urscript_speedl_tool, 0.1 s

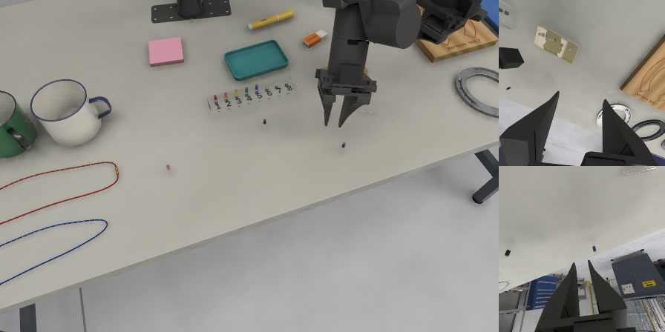R 146 538 416, -7 82 -57, 99 0 -11, 22. L 293 479 579, 0 100 -6, 82 3 57, 75. Camera 607, -1 86 51, 100 1 0

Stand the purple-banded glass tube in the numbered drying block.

speedl(in_tool([-0.018, 0.076, 0.057, 0.17, -0.01, 0.28]), a=5) # right
rq_move(181) # right
speedl(in_tool([0.000, 0.000, 0.000, 0.00, 0.00, 0.00]), a=5) # left
rq_move(0) # left
